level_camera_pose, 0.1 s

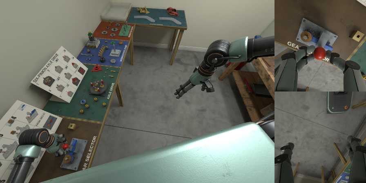R 275 487 324, 0 100 0, -97 0 -25, 126, tips 0 -75 146, 12 74 147, -12 74 147. L -422 728 103, 0 100 0, -25 0 97, 24, tips 0 21 145, 12 -20 146, -12 -20 146. Base. Camera 884, 0 83 56, 100 0 0
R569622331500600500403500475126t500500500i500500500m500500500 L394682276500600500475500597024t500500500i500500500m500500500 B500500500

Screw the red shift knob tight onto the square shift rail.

R568622331500600500403500475126 L394682276500600499463500593028t500502500i500497500m500497500
